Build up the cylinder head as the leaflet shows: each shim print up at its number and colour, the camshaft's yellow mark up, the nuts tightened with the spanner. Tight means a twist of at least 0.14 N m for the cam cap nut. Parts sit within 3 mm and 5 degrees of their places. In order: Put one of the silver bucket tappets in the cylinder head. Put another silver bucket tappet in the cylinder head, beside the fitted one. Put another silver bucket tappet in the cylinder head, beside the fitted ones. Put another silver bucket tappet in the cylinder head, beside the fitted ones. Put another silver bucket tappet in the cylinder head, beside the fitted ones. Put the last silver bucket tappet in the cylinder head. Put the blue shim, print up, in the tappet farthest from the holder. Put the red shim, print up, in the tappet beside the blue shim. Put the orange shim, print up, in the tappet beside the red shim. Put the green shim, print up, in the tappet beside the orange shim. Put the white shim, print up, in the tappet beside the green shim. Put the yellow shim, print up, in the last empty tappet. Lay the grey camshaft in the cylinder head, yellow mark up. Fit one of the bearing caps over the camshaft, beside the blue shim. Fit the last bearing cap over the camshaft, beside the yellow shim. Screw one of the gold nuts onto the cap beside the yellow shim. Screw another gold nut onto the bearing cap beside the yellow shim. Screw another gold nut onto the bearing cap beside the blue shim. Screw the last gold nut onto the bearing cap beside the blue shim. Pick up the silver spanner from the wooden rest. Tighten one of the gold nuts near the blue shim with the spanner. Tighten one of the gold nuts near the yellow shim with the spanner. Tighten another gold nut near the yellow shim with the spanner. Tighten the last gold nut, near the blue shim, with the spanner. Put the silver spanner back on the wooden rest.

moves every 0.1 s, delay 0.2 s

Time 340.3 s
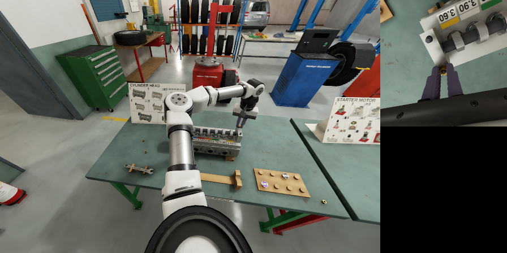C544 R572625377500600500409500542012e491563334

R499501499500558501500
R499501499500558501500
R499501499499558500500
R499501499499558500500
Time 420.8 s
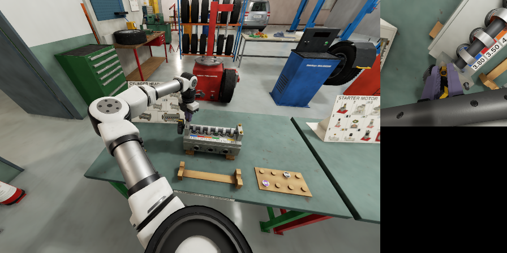C544 R500622389499600500568501427013e449555314

R500500500500550499500
R500500500500557499500
R500500500501558500500
R500500501501558500500
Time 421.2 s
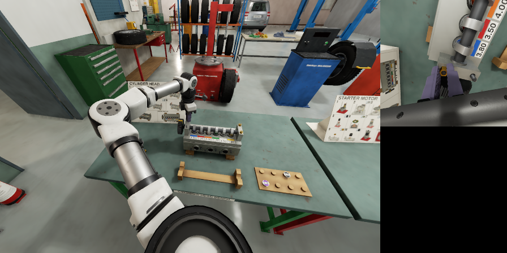C544 R500622389499600500525500403013e448557314

R500500501500558500500
R501500501500557500500
R501500501501557499500
R501500501501558499500
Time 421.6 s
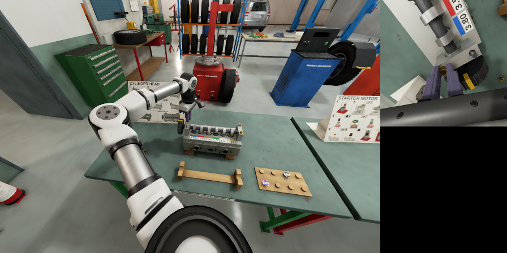C544 R500622389499600500445500417012e447560315

R501500501500558499500
R502500501500558499500
R502500502501558499500
R502500502501558499500
